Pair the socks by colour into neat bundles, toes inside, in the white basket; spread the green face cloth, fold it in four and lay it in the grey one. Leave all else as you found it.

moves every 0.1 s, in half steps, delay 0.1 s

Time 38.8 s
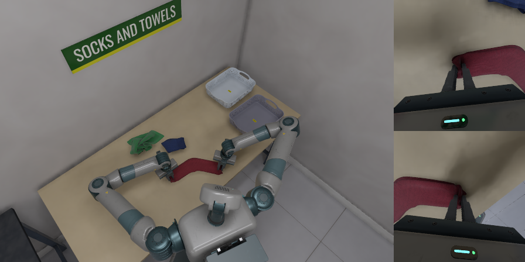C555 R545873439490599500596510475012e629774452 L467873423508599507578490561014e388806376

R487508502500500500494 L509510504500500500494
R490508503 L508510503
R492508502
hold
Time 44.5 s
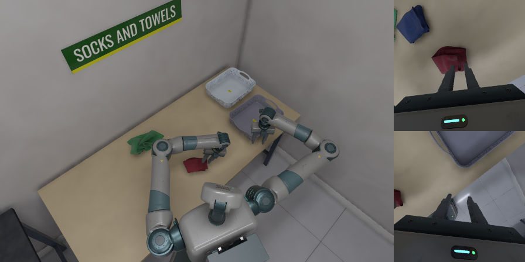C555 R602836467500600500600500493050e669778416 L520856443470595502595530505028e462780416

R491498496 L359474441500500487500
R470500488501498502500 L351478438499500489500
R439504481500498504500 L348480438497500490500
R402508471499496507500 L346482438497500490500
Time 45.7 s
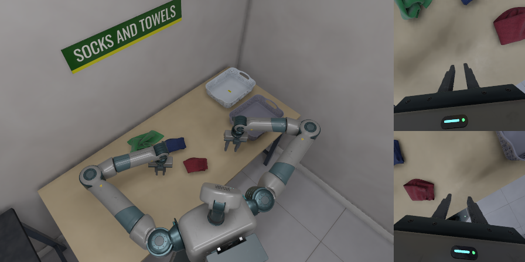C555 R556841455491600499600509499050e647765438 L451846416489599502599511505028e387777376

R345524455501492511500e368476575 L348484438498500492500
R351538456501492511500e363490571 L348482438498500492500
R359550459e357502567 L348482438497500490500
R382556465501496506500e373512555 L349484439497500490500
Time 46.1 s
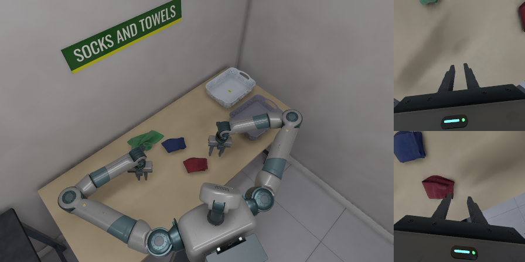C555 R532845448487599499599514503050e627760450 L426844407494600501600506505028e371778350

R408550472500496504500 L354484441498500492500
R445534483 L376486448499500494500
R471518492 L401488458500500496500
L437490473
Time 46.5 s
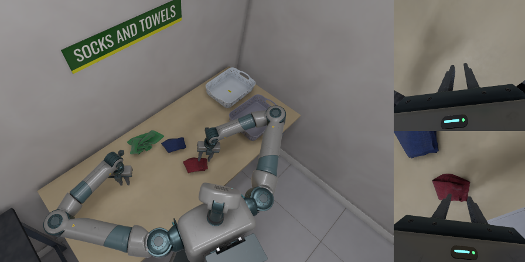C555 R517853444485599499599515505050e608761458 L402842398500600500600500505028e363780322

hold
hold
hold
hold
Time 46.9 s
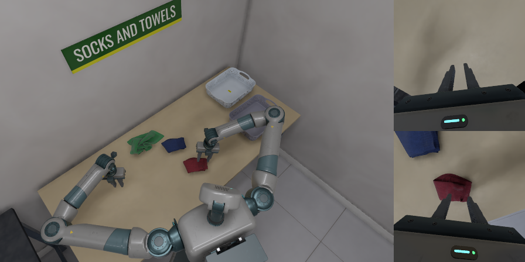C555 R517854444484599499599516505050e608762458 L398841396500600500600500505028e363781319

hold
hold
hold
R504498498
R504498500 L504498500
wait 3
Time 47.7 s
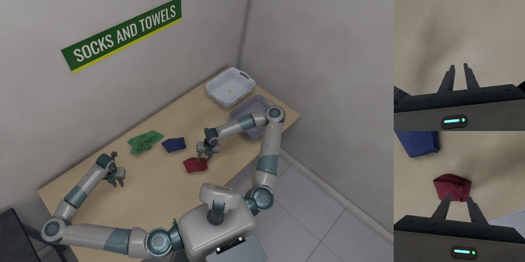C555 R517853444484599499599516505050e608762458 L398841396500600500600500505028e363781319

hold
R505532502502488499505
R506564504501476497508
R507586505501470497500
R507588505501474497500e480550514
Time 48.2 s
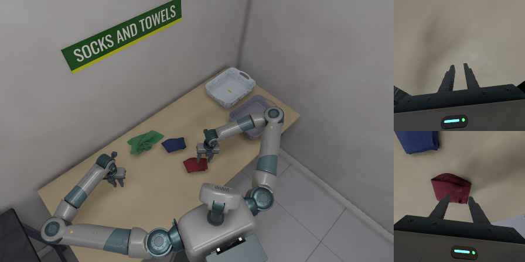C555 R518859445485599498598515512058e608764458 L398841396500600500600500505028e363781319

R506578504501482497500
R503562501
R497540499
R489522496500498500485
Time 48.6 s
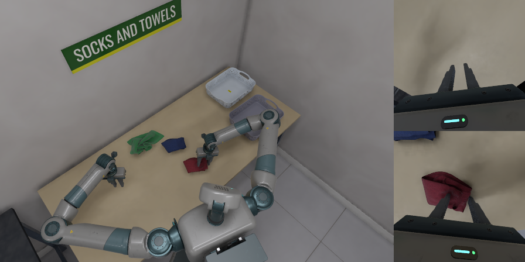C555 R518871446487599497597514522058e605771460 L398841396500600500600500505028e363781319

R484510495
R486510494502500499490
R483510493502502499490
R483512493501502497490
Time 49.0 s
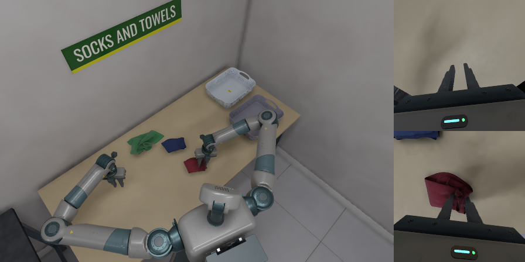C555 R515872445486599497596514523033e602773461 L398841396500600500600500505028e363781319

R480512492499500498490
R483514493499500498490
R486514494499500498490
R490514494499500498491
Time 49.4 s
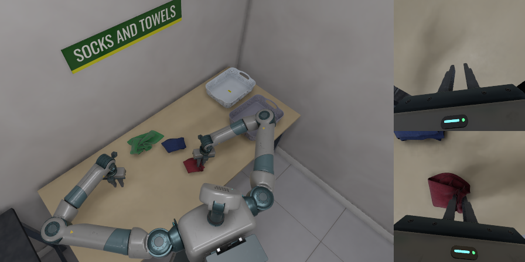C555 R512871445486599497596514523017e599773462 L398841396500600500600500505028e363781319

R493514495499500498491
R497516495499500498493
R500514496499502498494
R500510496499502498494
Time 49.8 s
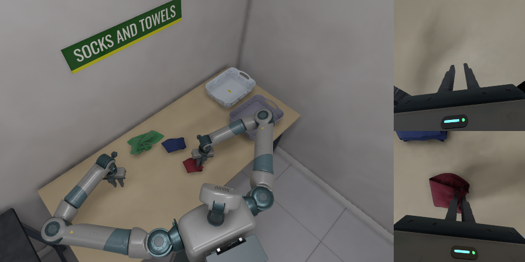C555 R511871445486599498596514523011e598773462 L398841396500600500600500505028e363781319

R487486493501500493494
R472454489502500486495e436456503
R457412490504500480495e411428497
R451374496505500479495e409404488
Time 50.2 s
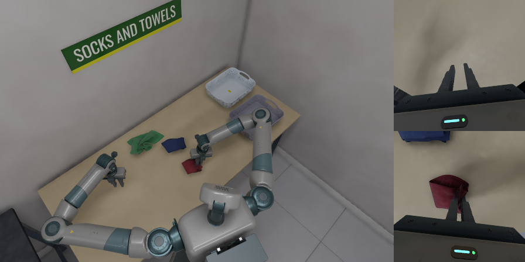C555 R508866444492600498597509523009e590768463 L398841396500600500600500505028e363781319

R464352513504500482500e441400480
R485344532e481406476
R505342551
R517348561
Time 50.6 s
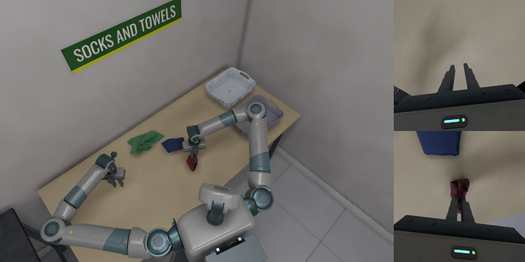C555 R503843448499600500597500523009e585753459 L398841396500600500600500505028e363780319

R520368557 L504498500
R517394547
R513432530
R507464514
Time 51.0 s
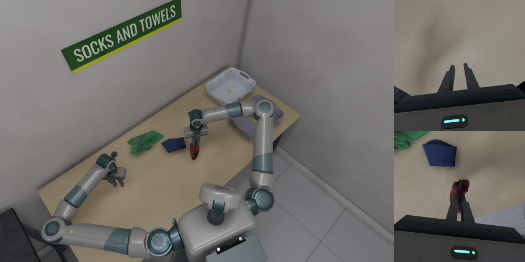C555 R506826456499600500597501523009e590747457 L399841396500600500600500505028e363780319

hold
hold
hold
hold
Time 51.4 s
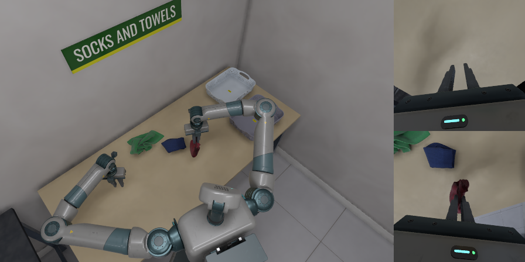C555 R506823457500600500597500523009e591745456 L398841396500600500600500505028e363780319

hold
hold
hold
hold
